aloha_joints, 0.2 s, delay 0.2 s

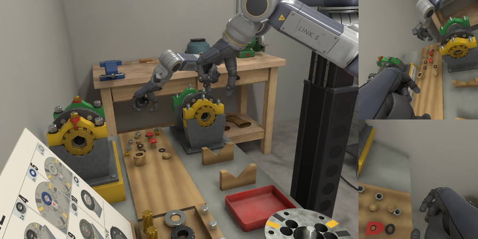R joints 42 52 -75 91 17 -87 64, 568 -224 93, 1 0 -100, 89 -46 1, 21, tips 16 22 107, 17 72 107, 6 43 74, -10 40 66, -21 39 59. L joints 63 81 -62 104 100 -85 -20, 438 202 291, 0 0 -100, -50 86 1, 28, tips 15 -17 124, 15 -76 125, 6 -44 74, -10 -40 66, -21 -39 60. Torso joints 638. Base. Camera 720 835 505, -25 -89 -39, -96 29 -5
[1.107, 1.409, -1.083, 1.814, 1.749, -1.478, -0.341, 0.29, 0.015, -0.017, 0.124, 0.015, -0.076, 0.125, 0.006, -0.044, 0.074, -0.010, -0.040, 0.066, -0.021, -0.039, 0.060, 0.729, 0.912, -1.302, 1.586, 0.300, -1.511, 1.119, 0.22, 0.016, 0.022, 0.107, 0.017, 0.072, 0.107, 0.006, 0.043, 0.074, -0.010, 0.040, 0.066, -0.021, 0.039, 0.059, 0.638, 0.000, 0.000, 0.000]

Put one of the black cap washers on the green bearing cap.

[1.107, 1.410, -1.082, 1.814, 1.750, -1.478, -0.341, 0.28, 0.015, -0.017, 0.124, 0.015, -0.076, 0.125, 0.006, -0.044, 0.074, -0.010, -0.040, 0.066, -0.021, -0.039, 0.060, 0.553, 0.887, -1.264, 1.463, 0.183, -1.669, 1.424, 0.22, 0.016, 0.022, 0.107, 0.017, 0.072, 0.107, 0.006, 0.043, 0.075, -0.010, 0.040, 0.066, -0.021, 0.039, 0.059, 0.637, 0.000, 0.000, 0.000]
